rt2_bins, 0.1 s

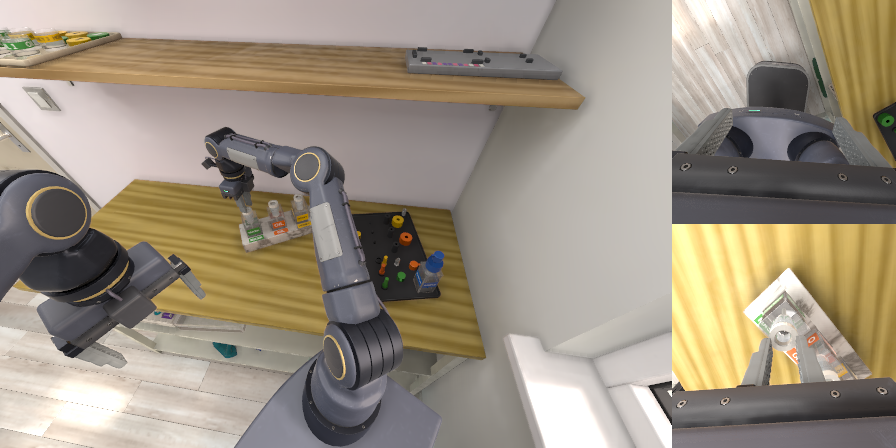R 611 -371 171, 0 0 -100, 38 -93 0, 25. L 308 -25 369, 0 0 -100, 0 -100 0, 110. Base. Head -54 47. Camera 20 -66 730, 40 -55 -74, -81 -59 0

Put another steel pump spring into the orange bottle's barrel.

0 116 123 129 128 128 128 190 128 128 128 128 128 128 0 128 128 128 128 128
